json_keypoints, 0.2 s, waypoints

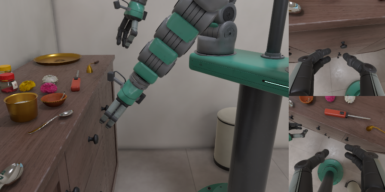R 484 -271 943, 37 -7 -93, -18 -98 0, 39, tips 0 -29 145, 12 28 147, -12 28 147. L 661 -80 758, 43 -44 -79, -72 -70 0, 30, tips 0 24 146, 12 -23 147, -12 -23 146. Camera 982 582 1102, -53 -77 -35, -82 57 -1
{"right": {"points": [439.5, -263.1, 1054.4, 489.4, -242.4, 943.2, 478.5, -300.6, 943.2], "thumb": [0.0, -28.6, 145.0], "index": [11.5, 27.6, 146.6], "middle": [-11.5, 27.7, 146.5]}, "left": {"points": [609.2, -26.9, 852.3, 642.6, -97.3, 757.7, 678.4, -62.6, 757.7], "thumb": [0.0, 23.9, 145.6], "index": [11.5, -22.9, 146.7], "middle": [-11.5, -23.2, 146.3]}}

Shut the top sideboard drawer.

{"done": true}
